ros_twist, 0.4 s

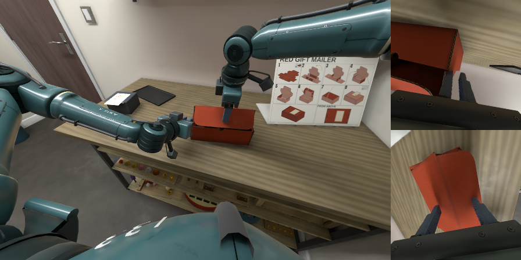R 511 -8 145, 26 1 -97, -97 -3 -26, 68. L 497 131 90, 90 -18 -39, 19 98 -1, 14. Base. Head 12 42. Camera 109 17 401, 73 16 -67, 21 -98 0

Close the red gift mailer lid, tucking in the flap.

right_twist: {linear: {x: -0.005, y: 0.121, z: -0.008}, angular: {x: -0.01, y: 0.03, z: 0.15}}
right_gripper: {position: 0.064}
left_twist: {linear: {x: -0.002, y: -0.001, z: -0.013}, angular: {x: 0.00, y: 0.00, z: 0.00}}
left_gripper: {position: 0.014}
cmd_vel: {linear: {x: 0.000, y: 0.000}, angular: {z: 0.000}}
head: {pan: 0.00, tilt: 0.00}
